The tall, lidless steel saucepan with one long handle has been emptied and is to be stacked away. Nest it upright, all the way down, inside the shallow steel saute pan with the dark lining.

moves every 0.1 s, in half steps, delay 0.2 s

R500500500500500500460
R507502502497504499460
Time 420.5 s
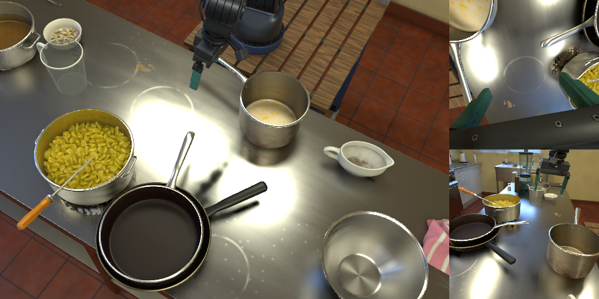C559 R498739452483598498456491411110e544619556

R518508504492512495460
R534516507485524488460
R550524509479538482473
R564532513476548475500
R573538514474554469500
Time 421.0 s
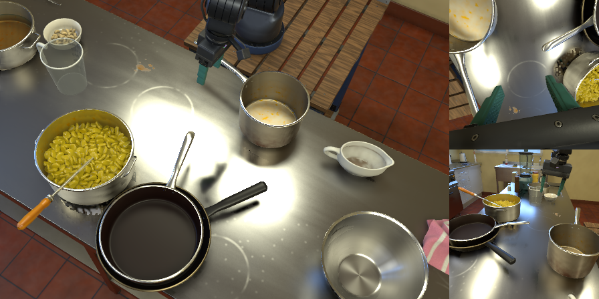C559 R502741453487599494447488416061e544619558

R574546509473558467500
R570552506474558465500
R558552502479552465500
R542550498484544468500
R528542494489534474500
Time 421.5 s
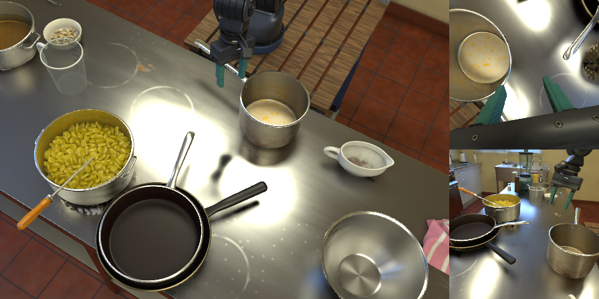C559 R518751455504597476414491449060e547619564

R517532494491524480500
R509520495495514487500
hold
R499502498499502498500
hold
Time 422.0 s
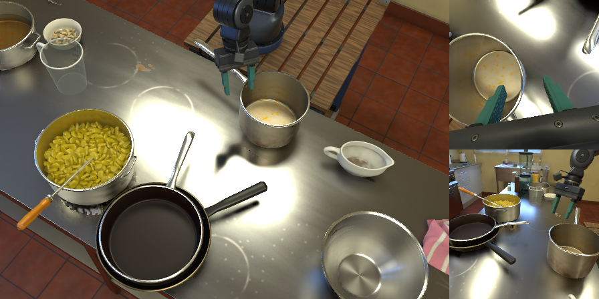C559 R523759454514593467405503469060e545619561

hold
R503512497
R507528491
R512550485
R514566480
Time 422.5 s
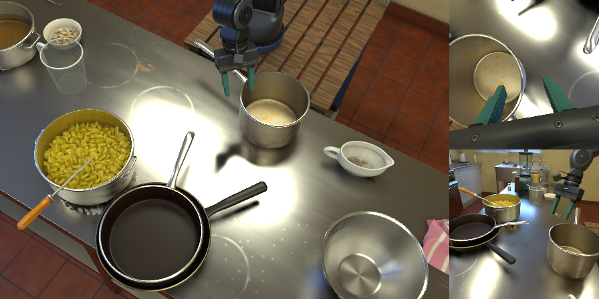C559 R523760454514593467405503470060e544619560

R515576477
R515574477
R514566480
R511554483
R509542488
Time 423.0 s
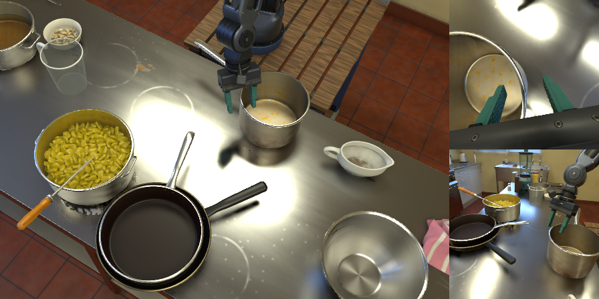C559 R526775449514593467405504470060e540620542

R505530492
R504516494
hold
R500500500
hold
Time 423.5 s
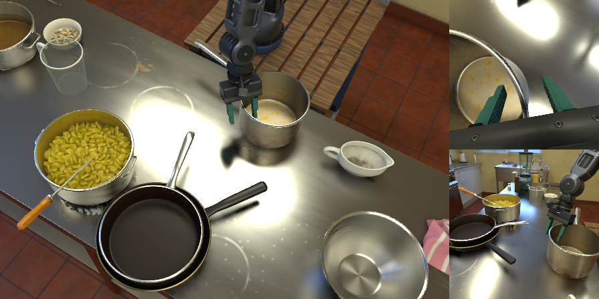C559 R528783446514593467405503470060e537622530

hold
R500500500500500500460
R500500500500500500460
R500500500500500500460
hold
R500500500500500500460
R500500500500500500476
hold
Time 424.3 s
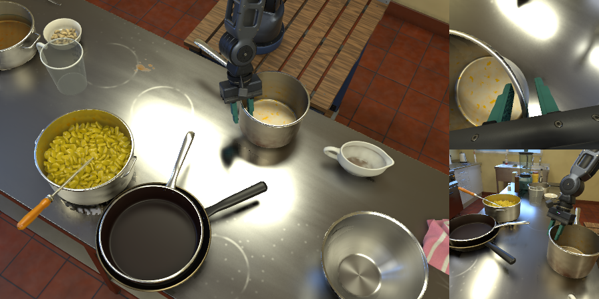C559 R528783446514593467405503470024e536622530

hold
hold
hold
hold
hold
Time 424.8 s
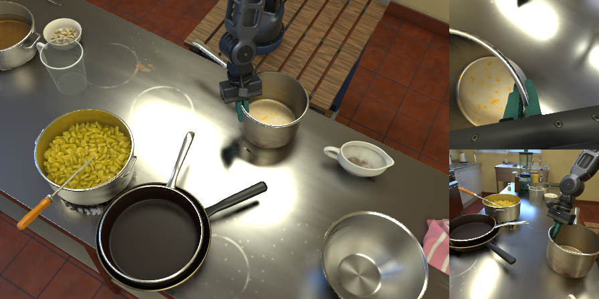C559 R528783446514593467405503470005e536622530

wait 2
R502484499
R502466499
R500438500
R500418500
R497390497
R488378491501506497500
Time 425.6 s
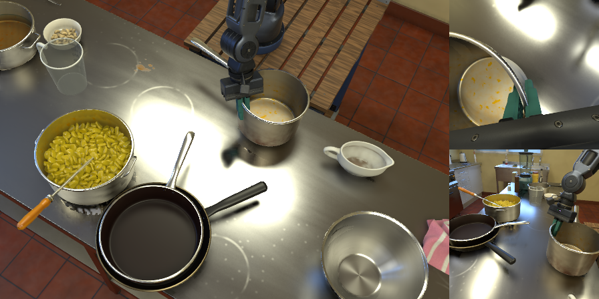C559 R528779446513593466405502469006e539621536

R469382473501512497500
R448400451501520497500
R426432431501524496500
R413460419501528496500
R405482413501532496500
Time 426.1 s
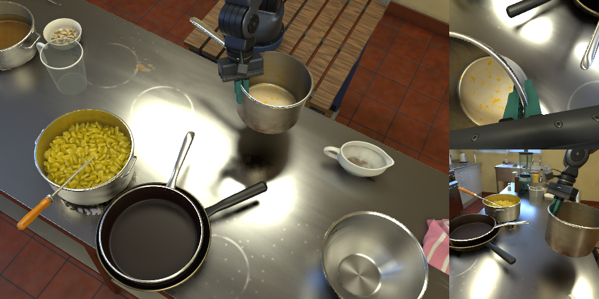C559 R523755442511593466403502475006e543619554

R404490411501534497500
R404492411501536496500
R404494411501536496500
R405494413501538496500
R405494413501538496500
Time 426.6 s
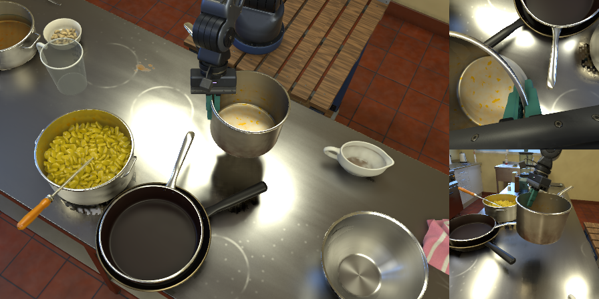C559 R502751423501593464400501499005e537621538

R404494411501538496500
R404494411500538494500
R404494411498538494500
R405494413499536496500e480538403
R406494411499534496500
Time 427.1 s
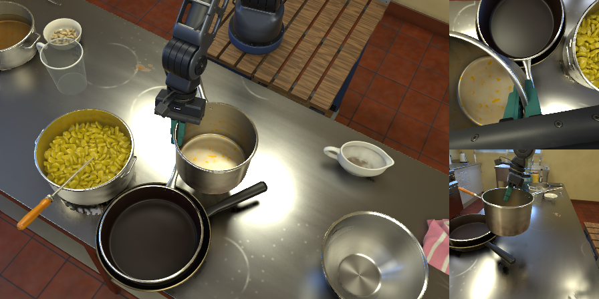C559 R480751403491593465404501529005e531626517

R408494412499530496500
R407496414497528497500
R413504419496524495500
R426516431496518495500
R444528446498512494500
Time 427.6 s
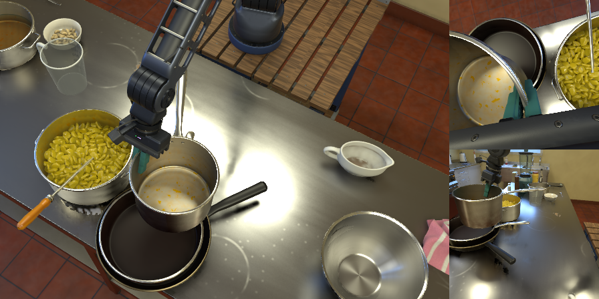C559 R458751383482593469415501553005e527636495

R467530467
R484528485
R496514495497500497500
hold
R503496501498500494500
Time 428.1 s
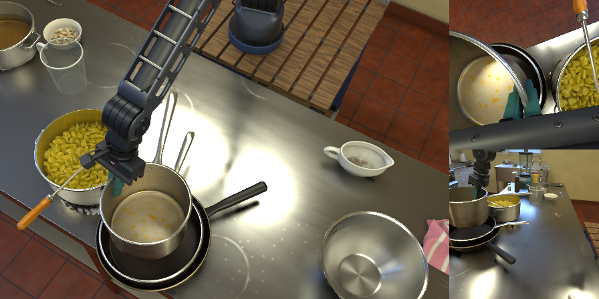C559 R446757372479593471421502561005e522645481

R503494501497500492500
hold
hold
R504496501498500494500
hold
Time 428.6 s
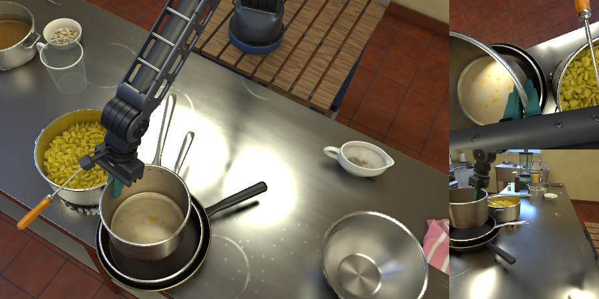C559 R446759372480593470421502561005e521645481

R503502501
R504514499
R504532499
R506552500
R506562500499500496500
R507568502
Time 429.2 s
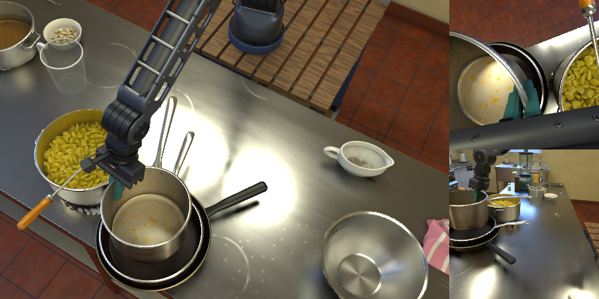C559 R446762372480593470421503561005e520646480

R504560501
R503546501
R503532501
R503522501
R503516501
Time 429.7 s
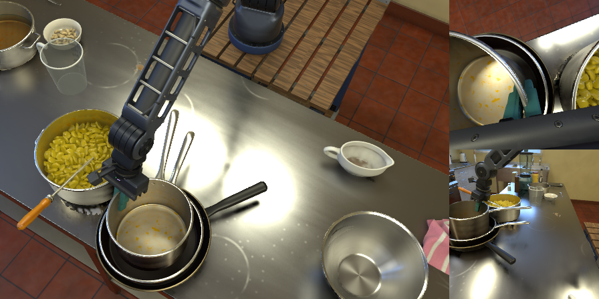C559 R447777371480593470421502561005e518651474

R503514501
R501510502
R502506499
hold
hold
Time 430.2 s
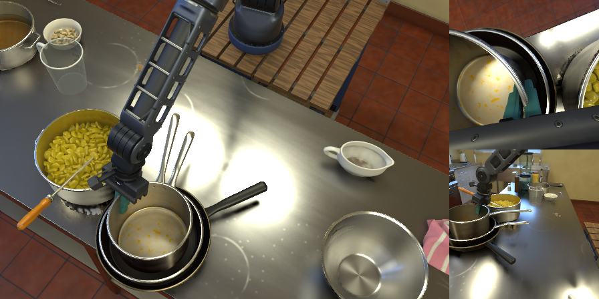C559 R447781372482594470421504561005e515653473

R501494502498500494500
hold
hold
R504494499
hold
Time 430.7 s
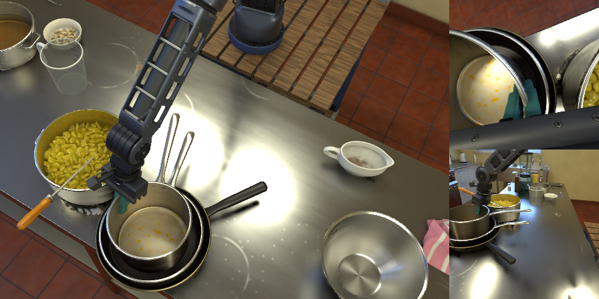C559 R447781372483594471421505561005e515653473

hold
R500500500499500503539
hold
hold
hold
hold
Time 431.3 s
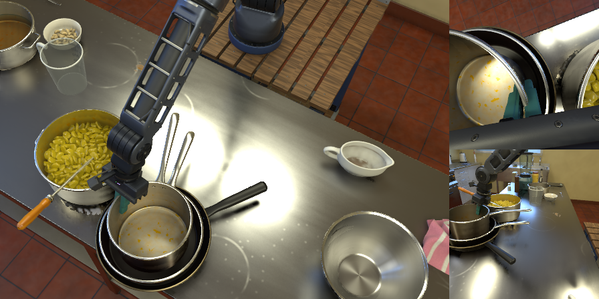C559 R447781372482594471420503560005e516653473

hold
hold
hold
R503494501499500503500
R506484504499500504500
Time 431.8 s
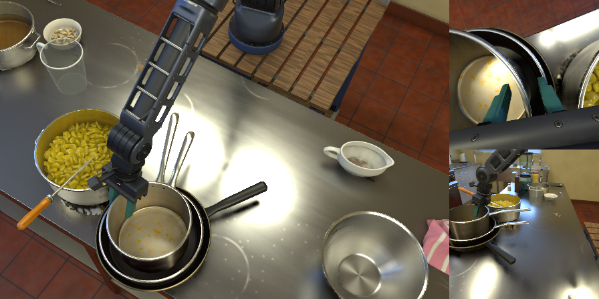C559 R447781372482594470421504561044e515653473

R513462512499500504500
R516438522
R522412530
R524400538
R529396545
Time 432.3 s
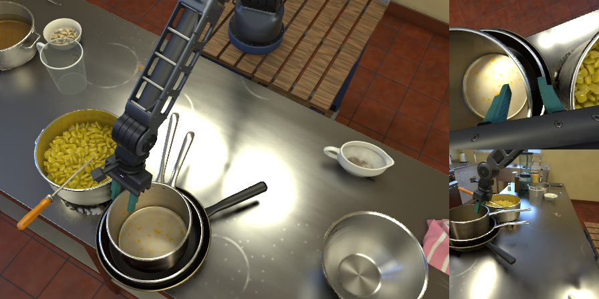C559 R449773374480593470421502561044e519649476

R529400551
R530410553
R528426549
R523444541
R515462529
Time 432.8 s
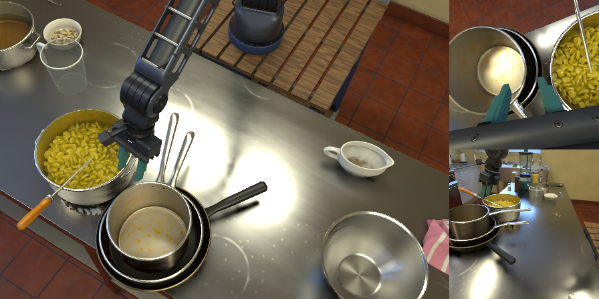C559 R455753384480593470421503561044e527637493

R511476517
R505488509
hold
hold
hold
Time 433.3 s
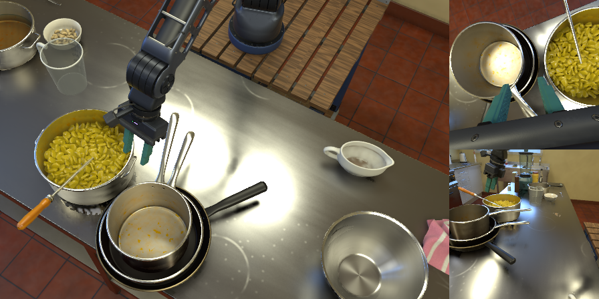C559 R459744390480593470421502561044e530632502

hold
hold
hold
hold
hold
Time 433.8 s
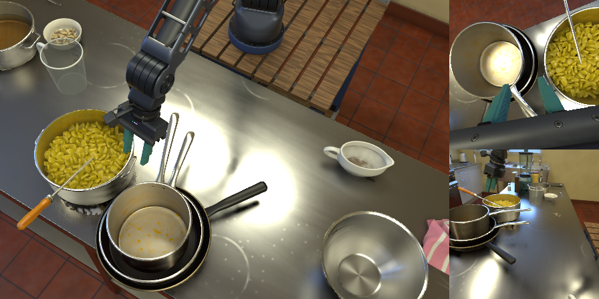C559 R458744390480593470421502561044e530632502

hold
hold
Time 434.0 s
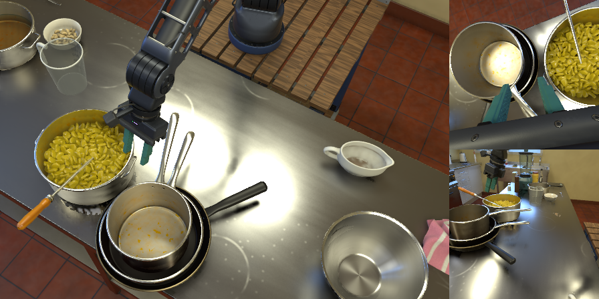C559 R458744390480593470421502561044e530632502

hold
hold
hold
hold
hold
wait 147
done
